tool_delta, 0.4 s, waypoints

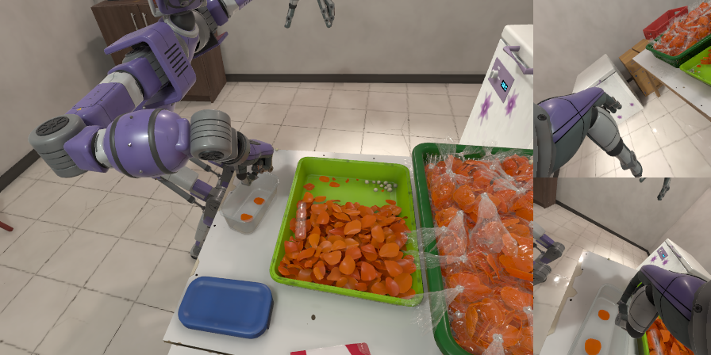R -72 486 529, 1 100 1, 57 -1 82, 0, tips 17 37 106, 19 50 107, 6 45 63, -10 43 56. L 91 290 957, 0 100 0, -98 0 21, 96, tips 15 12 123, 21 -106 124, 4 -106 125, -13 -107 122. Camera 1322, -6 67 74, 100 9 0

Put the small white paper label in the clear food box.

R511480502501501492500t501506497i501494497m500500500r500499501 L500500500
